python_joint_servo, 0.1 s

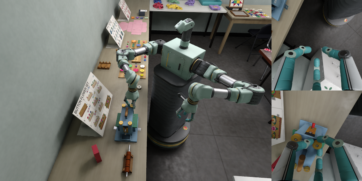R joints 95 12 -91 85 -123 105 96, 542 -3 161, 9 3 -100, -54 84 -3, 23, tips 0 -18 146, 19 -2 145, -12 18 146. L joints 131 67 -119 121 -103 103 -140, 391 330 235, 4 -9 -100, -93 -37 -1, 36, tips 0 26 147, 22 -13 146, -23 -13 147. Torso joints 339. Base. Camera 1017 582 1056, -47 -54 -70, -75 66 0
right.servo_j([1.661, 0.216, -1.594, 1.475, -2.145, 1.841, 1.680])
right.gripper.move(0.023)
right.move_thumb(0.000, -0.018, 0.146)
right.move_index(0.019, -0.002, 0.145)
right.move_middle(-0.012, 0.018, 0.146)
left.servo_j([2.280, 1.173, -2.070, 2.110, -1.806, 1.795, -2.451])
left.gripper.move(0.036)
left.move_thumb(0.000, 0.026, 0.147)
left.move_index(0.022, -0.013, 0.146)
left.move_middle(-0.023, -0.013, 0.147)
torso.move(0.339)
base.move(0.000, 0.000, 0.000)

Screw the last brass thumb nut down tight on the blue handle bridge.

right.servo_j([1.661, 0.214, -1.593, 1.475, -2.145, 1.840, 1.682])
right.gripper.move(0.029)
right.move_thumb(0.000, -0.023, 0.146)
right.move_index(0.022, 0.004, 0.144)
right.move_middle(-0.018, 0.018, 0.146)
left.servo_j([2.281, 1.174, -2.070, 2.111, -1.806, 1.796, -2.450])
left.gripper.move(0.035)
